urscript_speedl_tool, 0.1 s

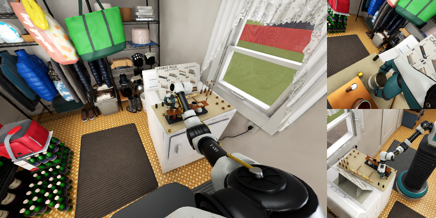R 53 549 651, 0 100 1, -71 -1 71, 44, tips 15 17 124, 24 76 125, 6 76 125, -10 41 66, -21 39 60. Base. Head -26 43. Camera 1555, 1 67 74, 100 -1 0

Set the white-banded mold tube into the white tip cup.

speedl(in_tool([0.000, 0.000, 0.000, 0.00, 0.00, 0.00]), a=5)
rq_move(188)
set_thumb([-0.001, -0.033, 0.005])
set_index([0.004, 0.012, 0.005])
set_middle([0.005, 0.015, 0.006])
set_ring([0.000, 0.000, 0.000])
set_little([0.000, 0.000, 0.000])
set_base([0.000, 0.000, 0.00])
set_head([0.00, 0.00])
